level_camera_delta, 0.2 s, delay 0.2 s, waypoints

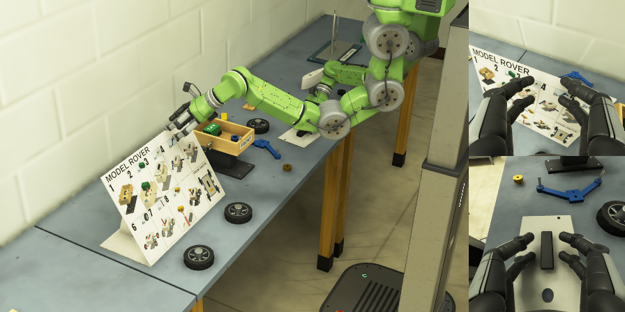R 268 1259 2239, -47 64 -60, -79 0 62, 39, tips 18 -27 147, 18 27 147, -18 28 147, -18 -28 146. L -184 985 1754, -76 64 12, 15 0 99, 40, tips 18 29 146, 18 -28 146, -18 -28 146, -18 28 146. Base. Camera 1293, 0 53 85, 100 0 0

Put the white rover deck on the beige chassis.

R500500500500500500475t500512500i500488500m500490500r500510500 L500500500499500500501i500501500m500500500r500500500 B500500500
